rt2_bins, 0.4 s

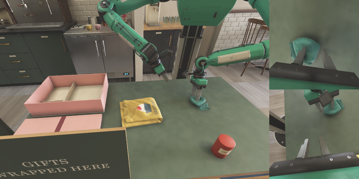R 440 -176 120, -17 55 -82, 96 29 -1, 30. L 465 11 25, 28 5 -96, -94 -18 -28, 47. Base. Camera 1126 -215 541, -77 -18 -61, -22 98 -2

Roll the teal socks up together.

0 128 128 128 128 128 128 186 134 129 127 133 115 128 159 128 128 128
